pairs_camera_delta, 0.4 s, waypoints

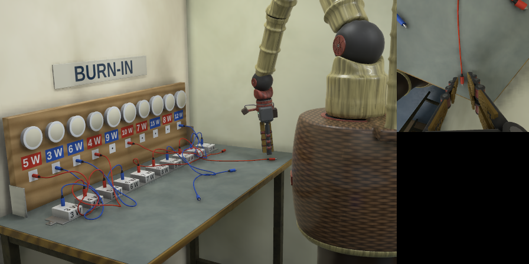R 284 67 1859, 12 97 22, 1 -23 97, 26. Base. Camera 1309, -3 -98 -22

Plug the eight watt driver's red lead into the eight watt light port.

position x=+0 y=+29 z=+6 grip=-7 | base forward=+0 left=+0 turn_left=+0.0
